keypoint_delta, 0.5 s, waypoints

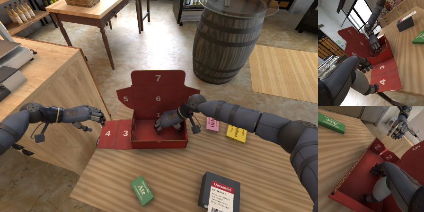R 43 663 363, -1 100 1, -100 -1 -5, 72, tips 16 1 124, 21 88 125, 4 88 125, -13 90 122, -27 91 108. L -272 585 347, 35 93 9, -89 36 -28, 50, tips 15 -14 124, 21 -79 125, 4 -79 125, -12 -79 122, -28 -80 109. Base. Head 0 52. Camera 1480, 0 79 62, 100 0 0

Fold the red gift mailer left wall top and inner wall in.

R505514499492501499501499500t499504501i500500500m500502500r500500499l500500500 L480541519536491502519485470t500493500i500506500m500503500r500502500l500501500 B500500501 E501500
